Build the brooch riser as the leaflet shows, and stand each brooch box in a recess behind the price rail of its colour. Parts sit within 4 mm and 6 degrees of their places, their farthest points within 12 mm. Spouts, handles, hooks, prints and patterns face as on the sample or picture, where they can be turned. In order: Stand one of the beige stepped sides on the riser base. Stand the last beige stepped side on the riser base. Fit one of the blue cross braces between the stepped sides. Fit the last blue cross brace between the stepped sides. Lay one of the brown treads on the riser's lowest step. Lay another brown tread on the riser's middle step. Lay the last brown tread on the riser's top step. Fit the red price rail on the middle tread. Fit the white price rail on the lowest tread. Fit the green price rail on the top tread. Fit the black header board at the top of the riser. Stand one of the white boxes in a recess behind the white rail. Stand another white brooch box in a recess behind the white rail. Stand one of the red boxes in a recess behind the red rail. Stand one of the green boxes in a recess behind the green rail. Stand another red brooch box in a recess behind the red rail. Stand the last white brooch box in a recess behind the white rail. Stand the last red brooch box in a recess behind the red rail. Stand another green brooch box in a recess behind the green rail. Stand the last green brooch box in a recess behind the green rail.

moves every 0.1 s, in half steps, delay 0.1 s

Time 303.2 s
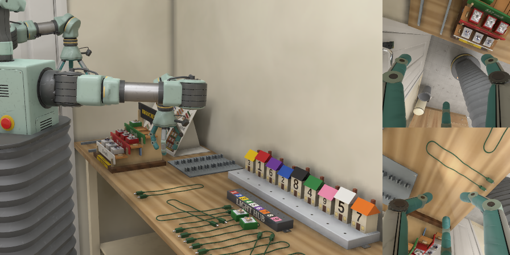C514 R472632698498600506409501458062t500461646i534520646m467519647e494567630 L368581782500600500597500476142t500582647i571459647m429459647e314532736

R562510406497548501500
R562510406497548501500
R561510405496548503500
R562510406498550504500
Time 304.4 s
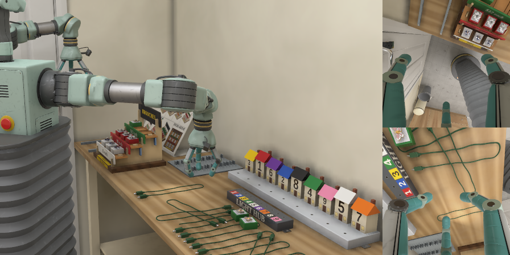C514 R505638652496600504409495541062t500461646i534520646m467519647e485561586 L368581782500600500597500476142t500582647i571459647m429459647e315532736

R563510404501550503500e476502456
R562508406501548503500e477506461
R562508406501548503500
R562510406501548503500
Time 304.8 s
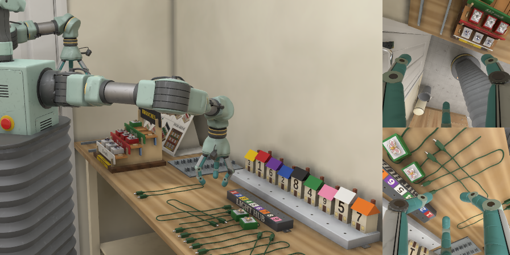C514 R516640637496600506424493565062t500461646i534520646m467519647e481560578 L368581782500600500597500476142t500582647i571459647m429459647e315532736

R561510405501548503500
R562510406501548503500
R561510405501550503500
R562510406502548501500e498518495
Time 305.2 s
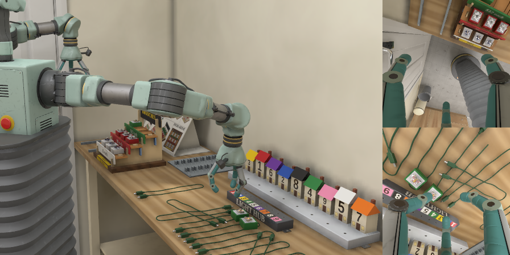C514 R527643622496600508445491583062t500461646i534520646m467519647e478561573 L368582782500600500597500476142t500582647i571459647m429459647e315532736

R558516411502546501500e501522498
R551524420502540501500e504528509
R539534439502532501500
R526538459500522500500
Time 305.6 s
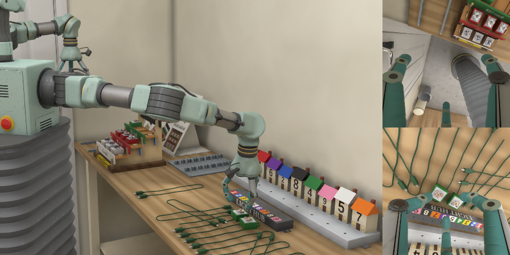C514 R536646607496599510468489594062t500461646i534520646m467519647e477564573 L368582782500600500597500476142t500582647i571459647m429459647e315533736

R514536478
R505530491
R500520496
R496510498
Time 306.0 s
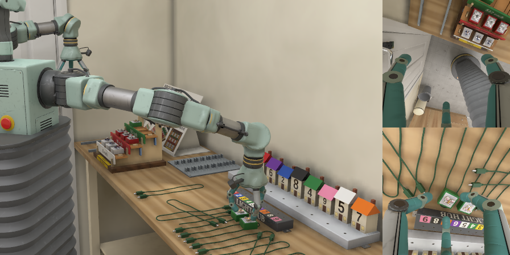C514 R539653604497599510475489596062t500461646i534520646m467519647e479568575 L368582782500600500597500476142t500582647i571459647m429459647e315532736

hold
R496500498
hold
hold
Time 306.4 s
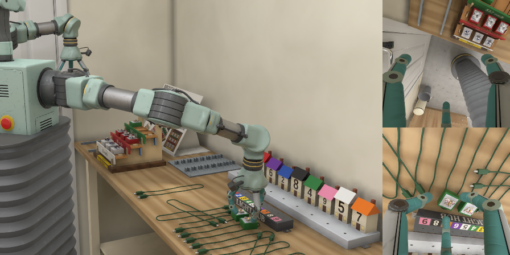C514 R539654604497599510475490596062t500461646i534520646m467519647e479568575 L368582782500600500597500476142t500582647i571459647m429459647e315532736

hold
R498498499
R498502499
R500510500500502500500
R500518500
R500524500
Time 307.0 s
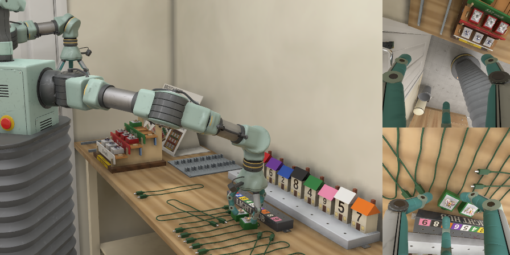C514 R539655603497599510475490596062t500461646i534520646m467519647e479569575 L368582782500600500597500476142t500582647i571459647m429459647e315532736

R500528500501502498500
R498526499
R498522499
R496516498
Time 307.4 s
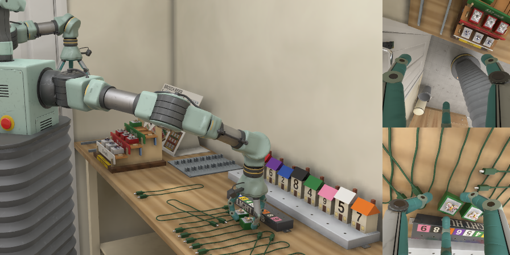C514 R540660604498599510477489597062t500461646i534520646m467519647e480571577 L368582782500600500597500476142t500582647i571459647m429459647e315532736

R496510498
hold
hold
hold
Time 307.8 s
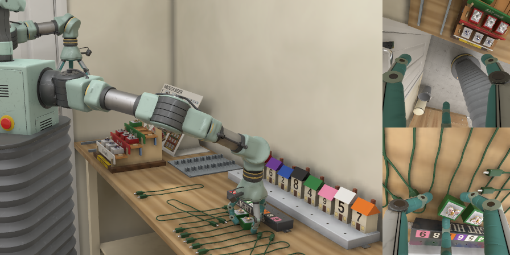C514 R540662604498599510477489597062t500461646i534520646m467519647e480572578 L368582782500600500597500476142t500582647i571459647m429459647e315532736

Rt500504500i497498500m504498500
Rt500512500i490494500m510495500
Rt500503499i496498499m504498499
Rt500502500i499499500m502499500
Rt500501500i499500500m501499500
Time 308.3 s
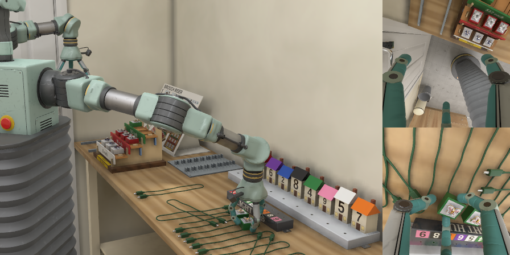C514 R540662604498599510477489597050t500468646i529516646m471516647e480572578 L368582782500600500597500476142t500582647i571459647m429459647e315532736

Rt500506500i494497499m506497499
Rt500508498i490495497m510494497
hold
hold
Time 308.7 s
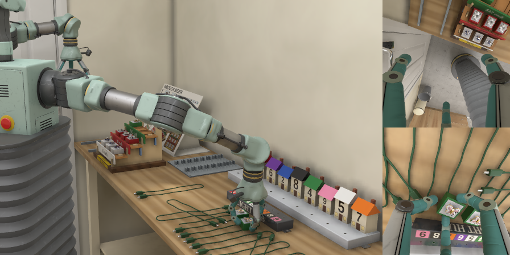C514 R540662604498599510477489597043t500474645i528514646m473513646e480572578 L368582782500600500597500476142t500582647i571459647m429459647e315532736

Rt500501500i492498498
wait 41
R496490500
R496480500
R496458500
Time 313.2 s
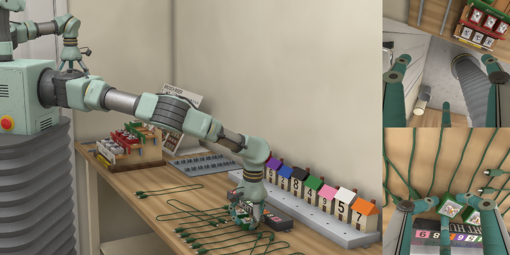C514 R540662604498599510477489597041t500475645i528513646m473512646e480572578 L368582782500600500597500476142t500582647i571459647m429459647e315532736

R495440502500498500500e495478488
R489428508500490500500e492472485
R482430518500482500500
R469446529498472499500
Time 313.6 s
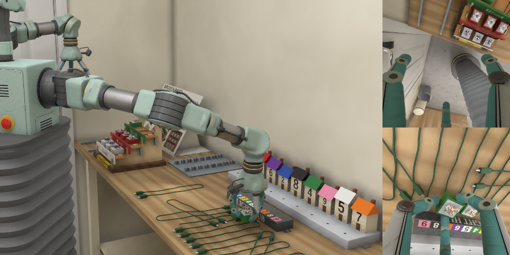C514 R539655604498599510475489596041t500475645i528513646m473512646e479569575 L368581782500600500597500476142t500582647i571459647m429459647e315532736

R461466541498464499500
R454484550498456499500
R452494554500452500500
R449498555500450500500
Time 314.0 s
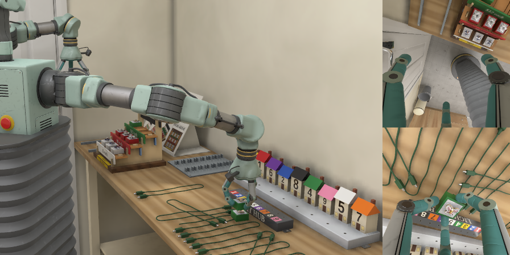C514 R534648610496600509458491590041t500475645i528513646m473512646e478564573 L368582782500600500597500476142t500582647i571459647m429459647e315532736

R447500554500452500500e507498508
R447500554500452500500e506500510
R447500554498452499500
R449498555498450499500
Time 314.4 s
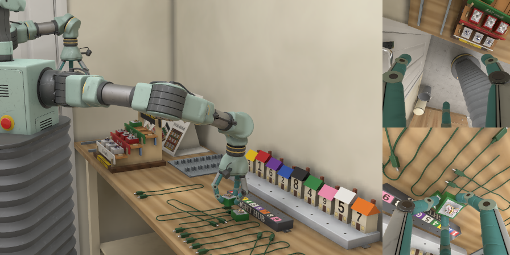C514 R526648619494600507434491575041t500475645i528513646m473512646e478563573 L368582782500600500597500476142t500582647i571459647m429459647e315532736

R449498555498450499500
R448498556500450500500
R447500554500450500500
R447500554501450498500
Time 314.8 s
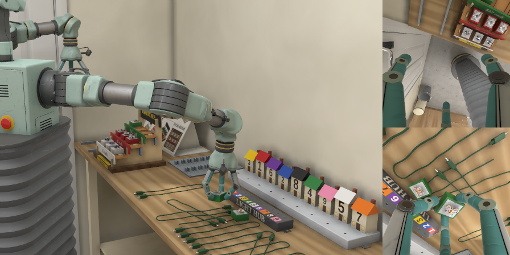C514 R518649629493600504416492553041t500475645i528513646m473512646e480562576 L368582782500600500597500476142t500582647i571459647m429459647e315532736

R447500554501452498500
R447500554501452498500e518508530
R448500556500452500500
R449498555500450500500
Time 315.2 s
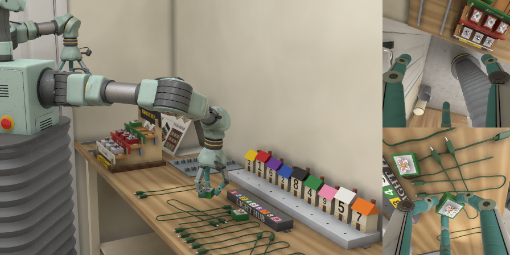C514 R509649638493600502404493527041t500475645i528513646m473512646e482561580 L368582782500600500597500476142t500582647i571459647m429459647e315532736

R449498555501450498500
R447498554501450498500
R447500554501452498500
R447500554501452498500
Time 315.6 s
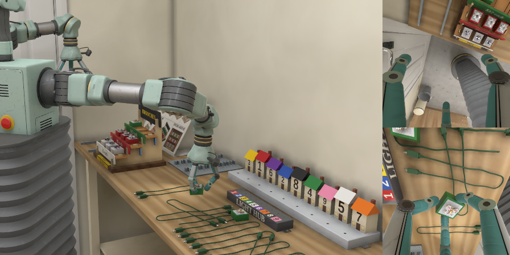C514 R501650647493600500400493499041t500475645i528513646m473512646e485562585 L368582782500600500597500476142t500582647i571459647m429459647e315532736

R447500554501452498500
R447500554501450498500
R449498555501450498500
R449498555501450498500
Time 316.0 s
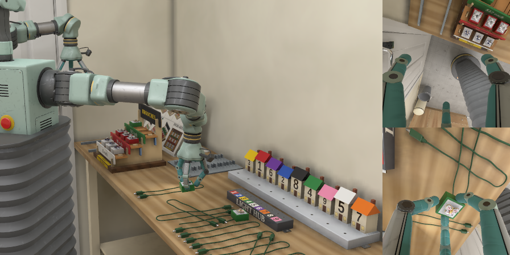C514 R493650656495600499404494472041t500475645i528513646m473512646e488562593 L368582782500600500597500476142t500582647i571459647m429459647e315532736

R447498554501452498500
R448500552501452498500
R447500554501452498500
R447500554500450500500
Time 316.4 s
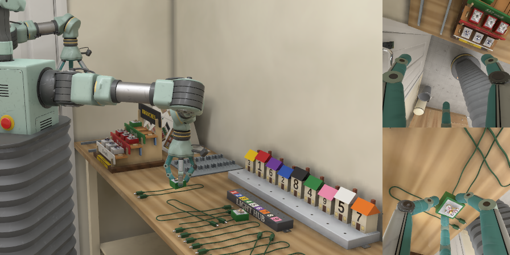C514 R485650665496600498416495446041t500475645i528513646m473512646e491564602 L368582782500600500597500476142t500582647i571459647m429459647e315532736

R447500554500450500500
R449498555503450499500
R448500552503452499500
R449498555503452499500
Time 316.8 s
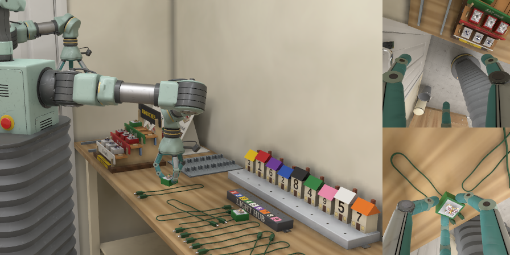C514 R476651675497600497435496424041t500475645i528513646m473512646e493567612 L368582782500600500597500476142t500582647i571459647m429459647e315532736

R447500554501452498500
R449498555501450498500
R447500554503450499500e500512579
R449498555503450499500e497508580
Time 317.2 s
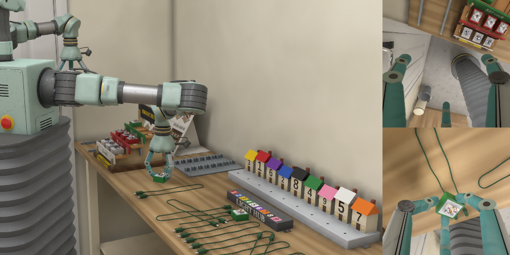C514 R468652684499600497459497409041t500475645i528513646m473512646e494570624 L368581782500600500597500476142t500582647i571459647m429459647e314532736

R447500554502450501500e495508579
R448498552502452501500e491506583
R448500552502452501500e488510579
R450500553503452499500e485508580
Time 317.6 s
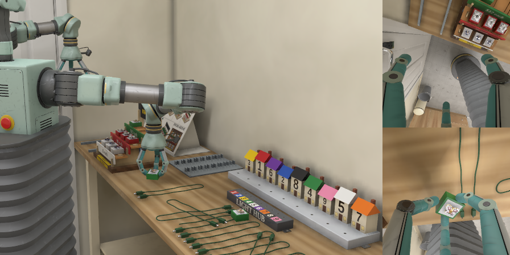C514 R460652693499600498486498401041t500475645i528513646m473512646e493571636 L368581782500600500597500476142t500582647i571459647m429459647e314532736

R449498555503450499500
R449500555503450499500
R448500552502452501500
R450502548502454501500
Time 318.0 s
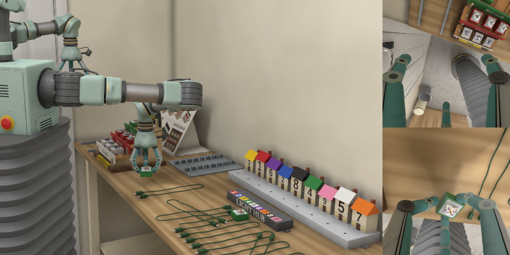C514 R452652702500600499514499401041t500475645i528513646m473512646e491572649 L368582782500600500597500476142t500582647i571459647m429459647e315532736

R455502544502458501500
R464508535502466501500
R473512526500476500500
R484516514500486500500
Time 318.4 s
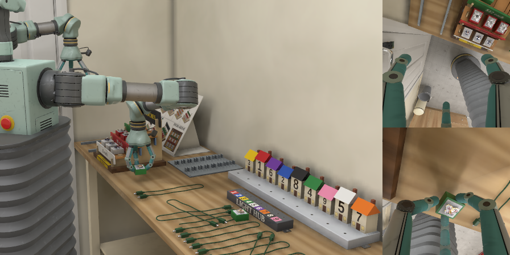C514 R444653710500600499538500408041t500475645i528513646m473512646e488573659 L368582782500600500597500476142t500582647i571459647m429459647e315532736

R492516507
R497514501
R498510499
hold
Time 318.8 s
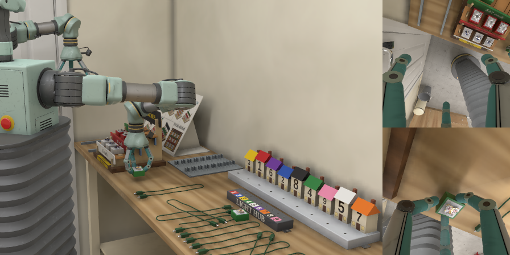C514 R443656712500600499544499410041t500475645i528513646m473512646e486575662 L368581782500600500597500476142t500582647i571459647m429459647e315532736

hold
hold
R498500499501500498500
R498502499
R500510500
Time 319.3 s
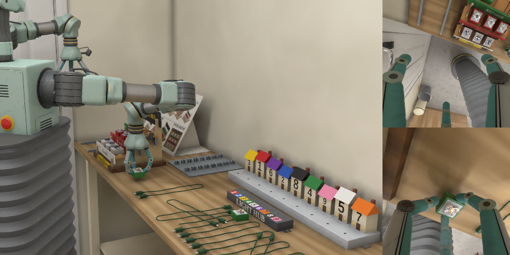C514 R443657712500600499544500410041t500475645i528513646m473512646e486575662 L368581782500600500597500476142t500582647i571459647m429459647e315532736

R500514500
R500518500
R500518500
R498516499
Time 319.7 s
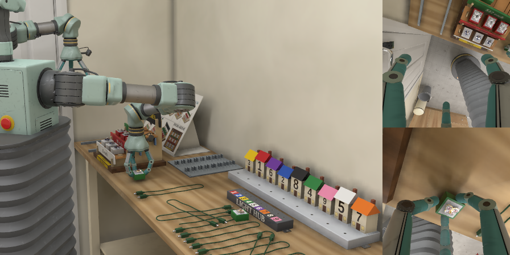C514 R443660713500600499544499410041t500475645i528513646m473512646e486576663 L368581782500600500597500476142t500582647i571459647m429459647e315532736

R498510499
hold
hold
hold
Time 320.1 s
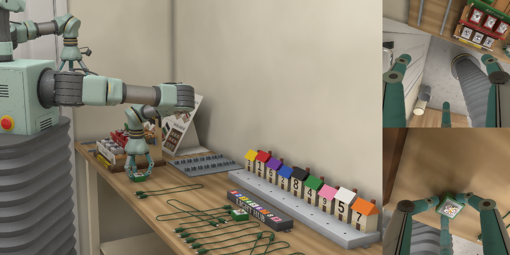C514 R443662713500600500544499410041t500475645i528513646m473512646e485578663 L368582782500600500597500476142t500582647i571459647m429459647e315532736

hold
hold
Rt500499500i493499498m507500498
Rt500494501i498502500m502503500
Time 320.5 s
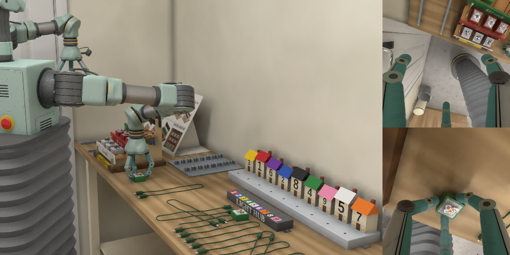C514 R443662713500600500544499410041t500475645i528513646m473512646e485578663 L368581782500600500597500476142t500582647i571459647m429459647e315532736

Rt500488502i504505501m496506501
Rt500487502i505506501m494507501
Ri505506501m494507501
Rt500496500i503503500m496504500
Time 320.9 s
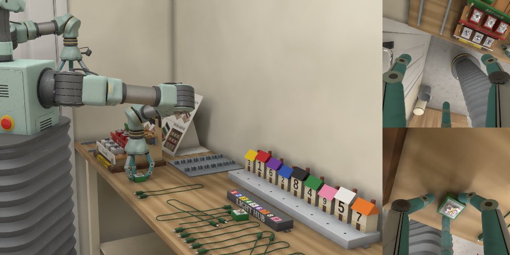C514 R443662713500600499544499410057t500463647i532518646m469517647e485578663 L368582782500600500597500476142t500582647i571459647m429459647e315532736

Rm498501500
hold
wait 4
R498486499
R498472499
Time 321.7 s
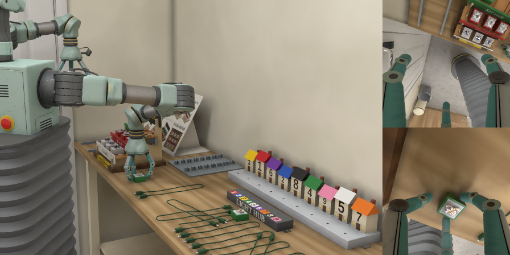C514 R443662713500600500544499410063t500461647i534520646m466519647e485578663 L368581782500600500597500476142t500582647i571459647m429459647e315532736

R497456496503504499500
R497448496503512499500
R499450493501522498500
R500460491500532500500
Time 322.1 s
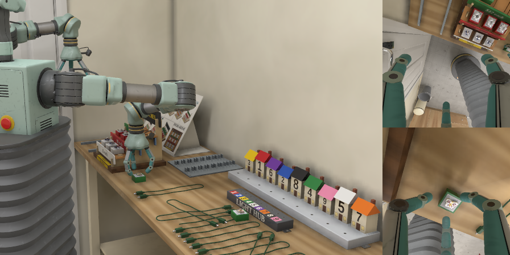C514 R443656713501600501541500409063t500461647i534520646m466519647e486575662 L368582782500600500597500476142t500582647i571459647m429459647e315532736

R501472489498540499500
R499484488500544500500
R499490488500548500500
R502492488500548500500
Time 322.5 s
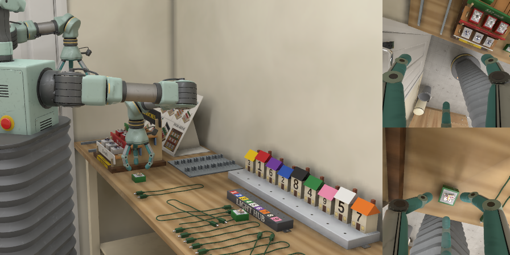C514 R444652711501600500520500402063t500461647i534520646m466519647e487574660 L368581782500600500597500476142t500582647i571459647m429459647e315532736

R502492488498550499500
R502492488498550499500
R500494487498550499500
R500494487500548500500
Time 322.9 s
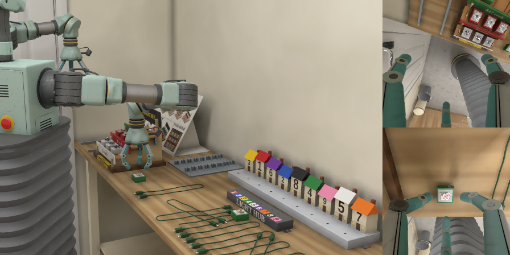C514 R444651709501600499491499400063t500461647i534520646m466519647e488575658 L368581782500600500597500476142t500582647i571459647m429459647e315532736

R500494487501548498500
R500492487501548498500e501502494
R500492487498550499500e503498495
R500492487498550499500
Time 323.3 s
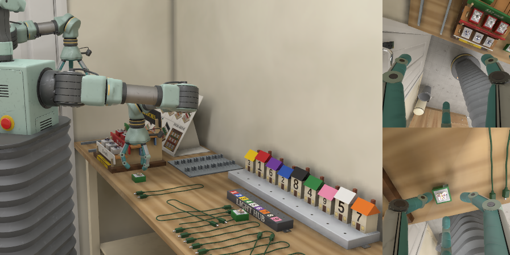C514 R445650707501600499464500407063t500461647i534520646m466519647e489576656 L368581782500600500597500476142t500582647i571459647m429459647e315532736

R499494488500550500500
R499494488500548500500
R502492488500548500500
R502492488498548499500
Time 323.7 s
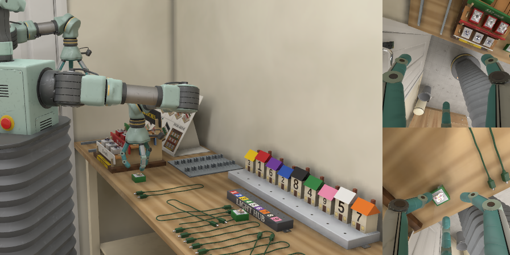C514 R445650706501600499439499421063t500461647i534520646m466519647e489576654 L368582782500600500597500476142t500582647i571459647m429459647e315532736

R502492488498550499500
R500494487500550500500
R500494487500550500500
R500494487500550500500
